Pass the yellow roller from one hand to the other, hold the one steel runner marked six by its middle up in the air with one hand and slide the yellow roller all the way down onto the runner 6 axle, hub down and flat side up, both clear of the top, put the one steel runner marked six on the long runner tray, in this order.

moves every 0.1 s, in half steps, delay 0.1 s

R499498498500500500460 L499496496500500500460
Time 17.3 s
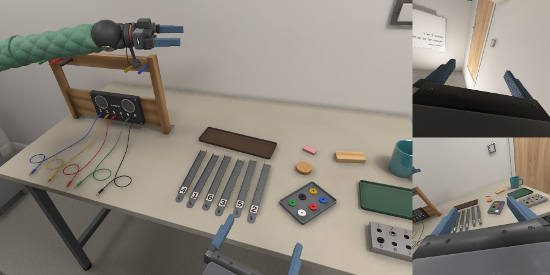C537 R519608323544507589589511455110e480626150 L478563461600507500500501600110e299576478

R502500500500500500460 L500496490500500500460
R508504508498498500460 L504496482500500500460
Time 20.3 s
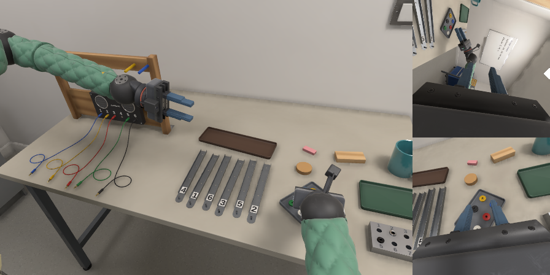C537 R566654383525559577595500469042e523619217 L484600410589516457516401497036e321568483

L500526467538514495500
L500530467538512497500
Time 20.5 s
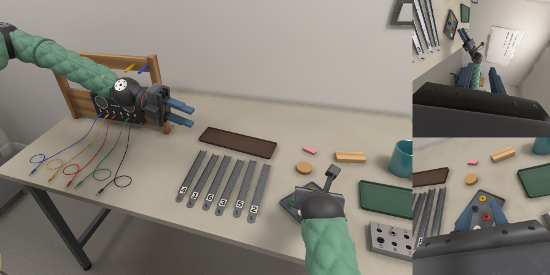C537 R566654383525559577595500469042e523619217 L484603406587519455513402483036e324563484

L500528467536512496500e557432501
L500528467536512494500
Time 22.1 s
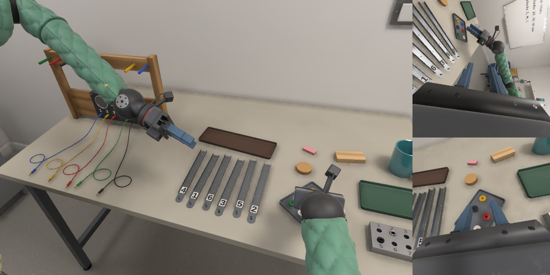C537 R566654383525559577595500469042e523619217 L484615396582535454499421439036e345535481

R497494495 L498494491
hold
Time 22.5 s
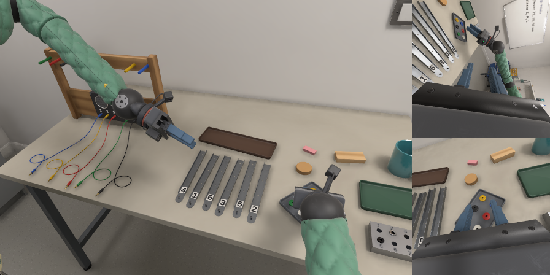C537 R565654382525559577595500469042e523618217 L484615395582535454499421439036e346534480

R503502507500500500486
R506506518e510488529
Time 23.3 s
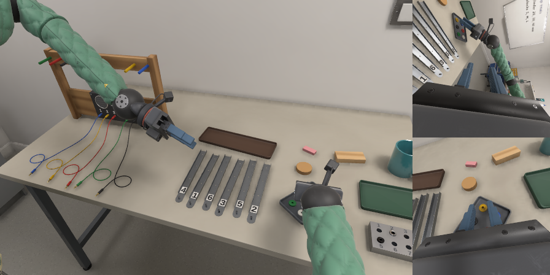C537 R569660394525559577595500469028e527612228 L484615395582535454499421439036e346534480

R501520506e504494526
R500514502e505492524
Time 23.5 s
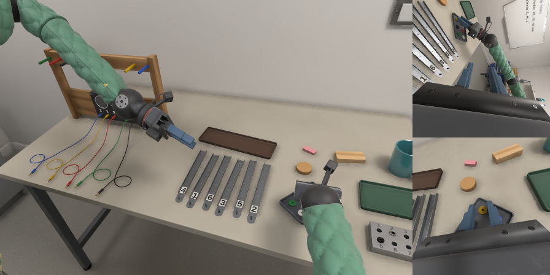C537 R570663395525559577595500469028e528610231 L484615395582535454499421439036e346534480

R498506500e506484520
Re506484518
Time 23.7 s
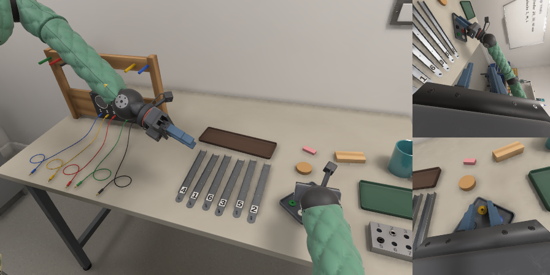C537 R570664396525559577595500469028e528609232 L484615395582535454499421439036e346534480

R499498498
hold
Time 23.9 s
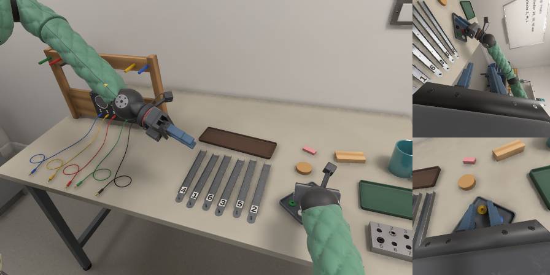C537 R570665396525559577595500469028e529607232 L484615395582535454499421439036e346534480

hold
R499496498500500500489
hold
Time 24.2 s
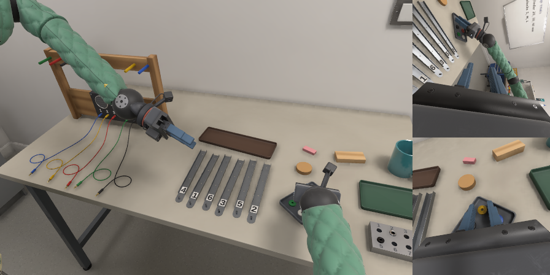C537 R570665396525559577595500469028e529607232 L484615395582535454499421439036e346534480

hold
hold
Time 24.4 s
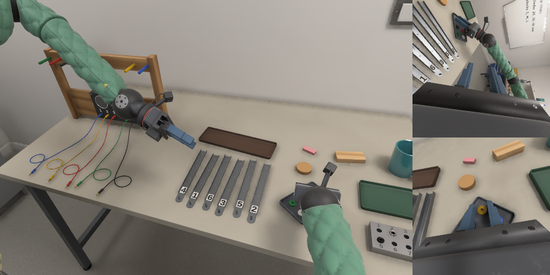C537 R571665396525559577595500469024e529606233 L484615395582535454499421439036e346534480

hold
R499498498
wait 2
R499488498 L501498496
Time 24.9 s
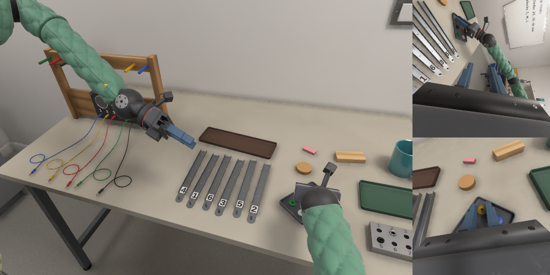C537 R571665396525559577595500469021e529606233 L484615395582535454499421439036e346534480

R497476497
R495454497500500502500 L504500493
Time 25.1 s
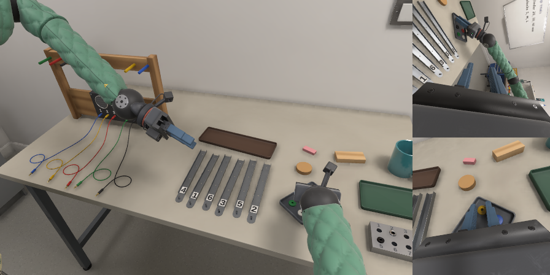C537 R571664396525559577595500469021e529606232 L484615395582535454499421439036e346534480

R489440495498502508500 L506500491
R479438493496504518500 L509502490
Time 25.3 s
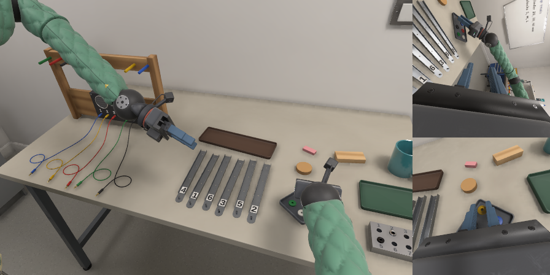C537 R570659396525559577595501468021e530604232 L485615395582535454499421439036e347534480

R466456488492508527500 L511504488
R458468486490510533500 L513506487
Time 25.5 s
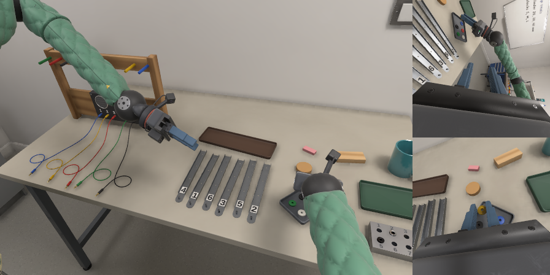C537 R568654395522562575594507466021e531600231 L486616394582535454499421439036e349534480

R458476486490510535500 L516506485
R456478486490510535500 L516508483
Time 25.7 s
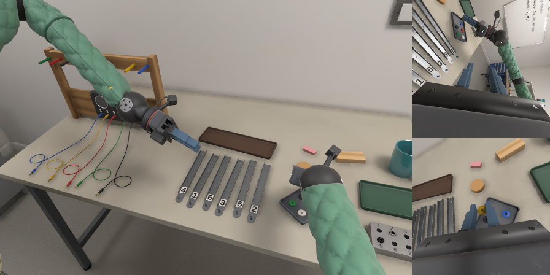C537 R563651394517567572591517462021e531597231 L487617393582535454499421439036e352533480

R458478486490510535500 L519508482
R456478486490510535500 L519508482
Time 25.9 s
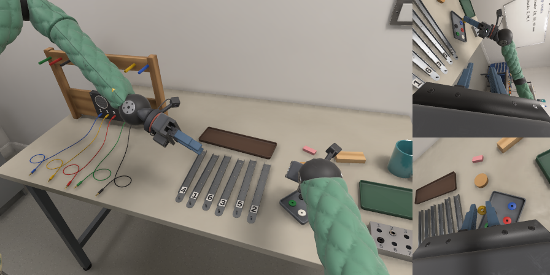C537 R559649393511572569587526458021e532595231 L489618391582535454499421439036e355533480

R456480486490510535500 L518508484
R454478485488510534500 L516506485
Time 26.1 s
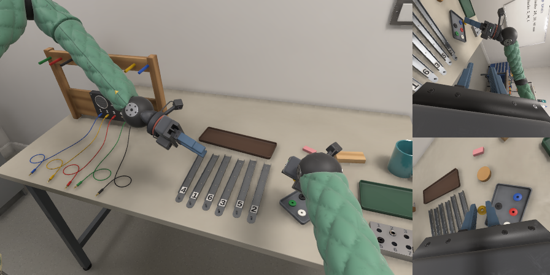C537 R554647391503576565580538453021e532594230 L492619390582535454499421439036e361533479

R456476486488510534500 L515504487
R454474487490510535500 L515504487
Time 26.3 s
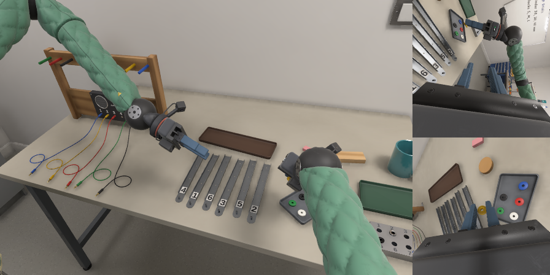C537 R550645390498578563575543449021e532593231 L493620389582535454499421439036e362533479

R454476487490512535500e501498513 L515506487
R456478486490510535500e501498513 L513506487
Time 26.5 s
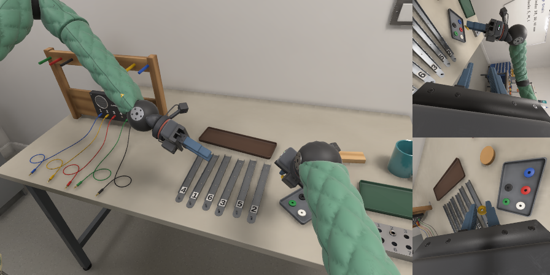C537 R546643389491579560567550445021e532593231 L495621388582535454499421439036e365532478

R456476486490510535500 L513506487
R456476486489510537500 L515504487
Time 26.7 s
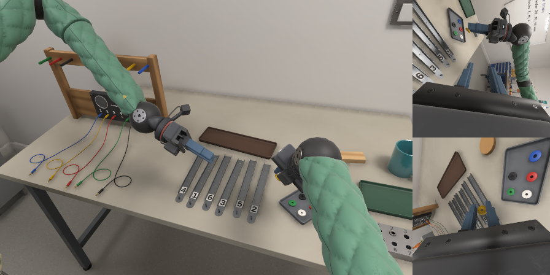C537 R541641388483580558558555441021e532592231 L496622387582535454499421439036e368532477

R454474487489510537500 L517504488
R456476487490510535500 L515504487
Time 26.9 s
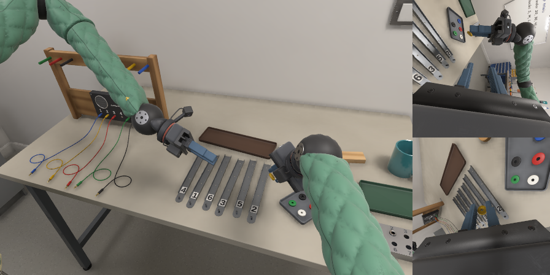C537 R537639387475579556548560436021e532592231 L498622386582535454499421439036e371532477

R456476487490510535500 L515504487
R456474487490510535500e500508510 L515502487
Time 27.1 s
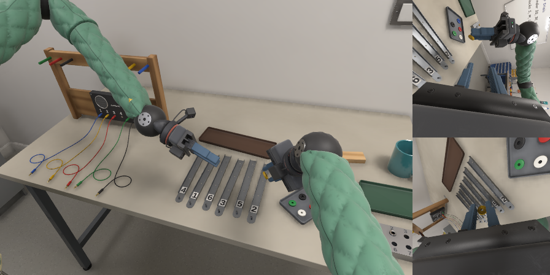C537 R532637386468578554538563432021e532592231 L500623385582535454499421439036e373532476

R456474487490510535500e500504508 L515502489
R456474486490510535500 L513504489
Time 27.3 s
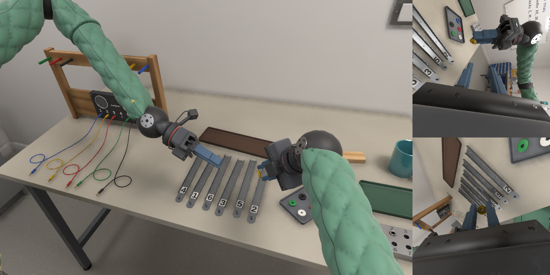C537 R528634385460575553527565429021e532593230 L502624384582535454499421439036e376532476

R458474488490510533500 L512502491
R462476489491510531500 L510502492
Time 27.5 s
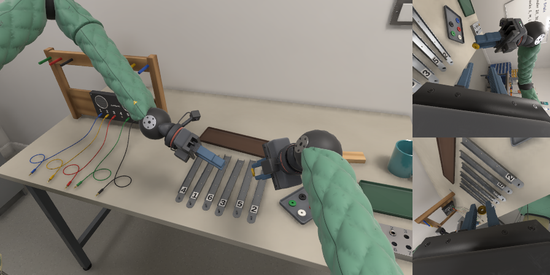C537 R523632384453572552517565425021e532593230 L503625383582535454499421439036e378533475

R465478492492508527500 L508502492
R473482492495506521500 L506502493
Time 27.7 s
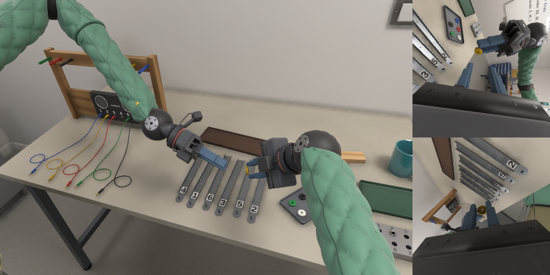C537 R519629383447567551505563422021e532594229 L505625382582535454499421439036e381533474

R479488493496504516500 L504500493
R487490495497504512500 L503498497
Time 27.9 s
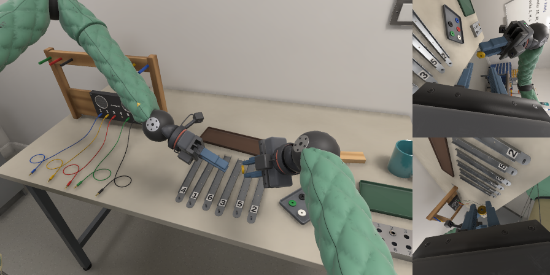C537 R517628382444565551501562422021e532595229 L505625382582535454499421439036e381533474

R486490497498502510500 L501498496
hold
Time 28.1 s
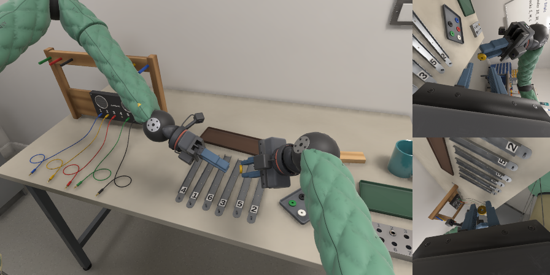C537 R516627382442564551498561421021e531595228 L506625382582535454499421439036e382533474

hold
hold
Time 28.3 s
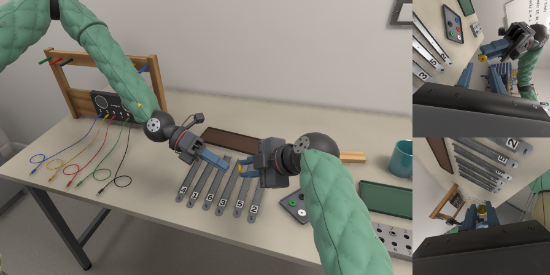C537 R515627382441563551497561421021e531596228 L506626382582535454499421439036e382533474

hold
R499496498
hold
L498496500
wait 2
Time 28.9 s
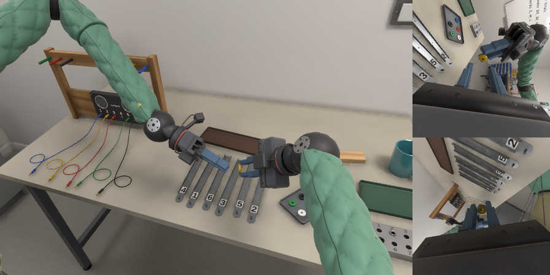C537 R515627382441563551497561421021e531596228 L506626382582535454499421439036e382533474

R499498498500502500500
hold
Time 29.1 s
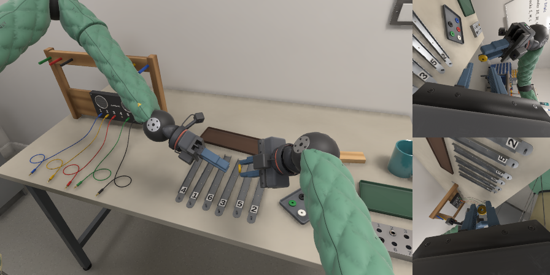C537 R515627382441563551497561421021e531596228 L506626382582535454499421439036e382533474

L503498495500498500496
L510502492
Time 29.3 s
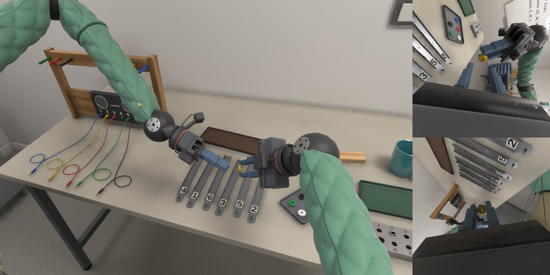C537 R515627382442563551496561421021e531596228 L506626382582535454499421439036e382533474

L519504488
L526504488
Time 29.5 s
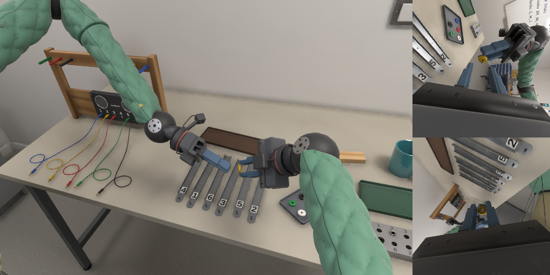C537 R515627382442563551496561421021e531596228 L507626381582535455500421439036e384532473

L525502489
L518498494
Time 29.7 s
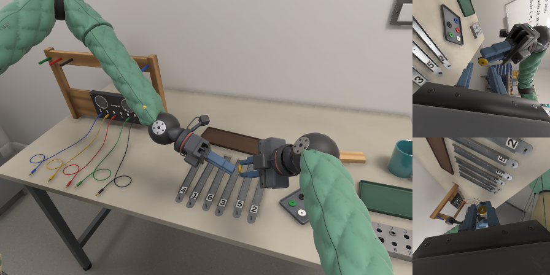C537 R515627382442563551496561421021e531596228 L510627380582535455500421439035e387533472

L511496496
hold
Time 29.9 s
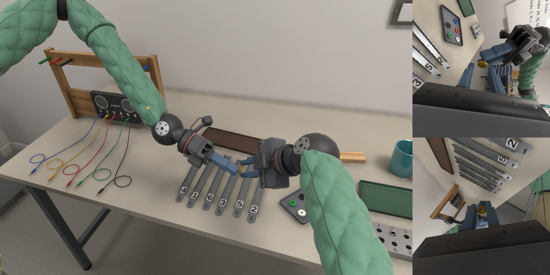C537 R515627382442563551496561421021e531596228 L512627380582535455500421439032e389533471

R498496500 L500496498502498500500
L499496498502498500485
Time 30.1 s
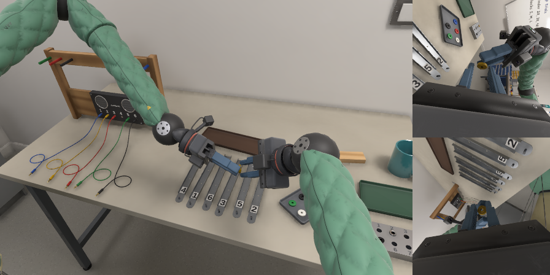C537 R515627382442563551496561421021e531596228 L512627380582535455500421439032e389533471

hold
L499498498
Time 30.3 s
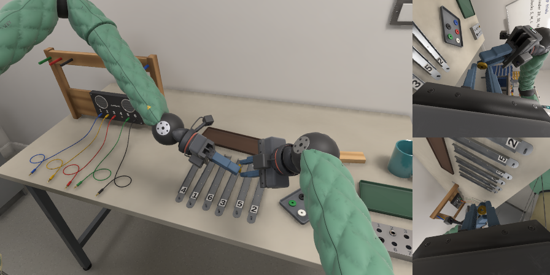C537 R515627382442563551496561421021e531596228 L512627380582535456501421439021e390531470

hold
L498498500500500500495
hold
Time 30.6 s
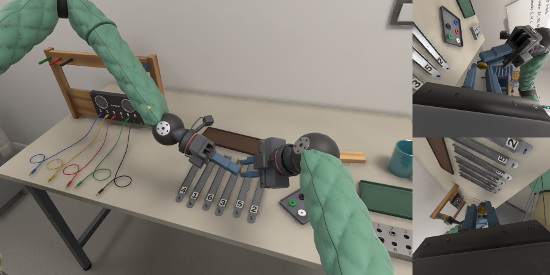C537 R515627382442563551496561421021e531596228 L512627380582535456501421439021e390531470

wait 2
R499496498500500500515
hold
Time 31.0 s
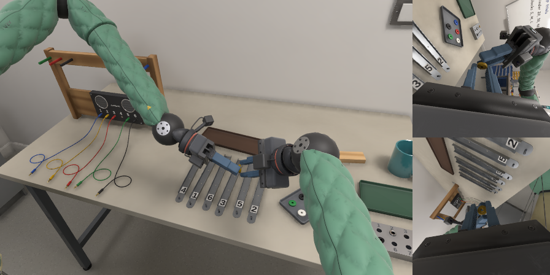C537 R515627382442563551496561421021e531596228 L512627380582535456501421439021e390532470

hold
hold
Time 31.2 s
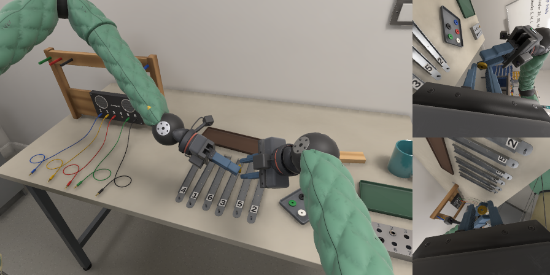C537 R515627382442563551496561421036e531596228 L512627380582535456501421439021e390532470

R499496498
R506492493
R517486490e503492507
